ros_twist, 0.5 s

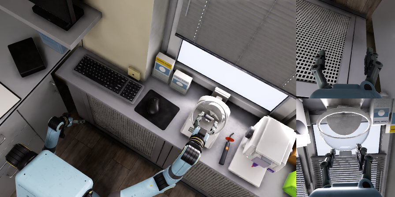R 703 -464 1096, 95 2 -31, -2 100 1, 60. L 497 242 577, 57 0 -82, -22 97 -15, 104. Camera 89 -415 2329, 40 18 -90, 52 -85 7

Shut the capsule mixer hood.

right_twist: {linear: {x: 0.019, y: 0.000, z: -0.139}, angular: {x: 0.00, y: 0.00, z: 0.00}}
right_gripper: {position: 0.060}
left_twist: {linear: {x: 0.000, y: 0.000, z: 0.000}, angular: {x: 0.00, y: 0.00, z: 0.00}}
left_gripper: {position: 0.104}
